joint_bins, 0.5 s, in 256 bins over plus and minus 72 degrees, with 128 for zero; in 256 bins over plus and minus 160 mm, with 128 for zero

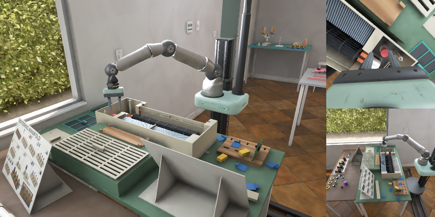R joints 34 56 5 54 4 68 -74, 649 -336 144, 11 10 -99, 67 -74 0, 43. Torso joints 498. Base. Camera 1524 642 688, -74 -54 -40, -58 82 -2

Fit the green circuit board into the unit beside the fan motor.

112 106 125 168 127 108 154 99 128 128 128 128
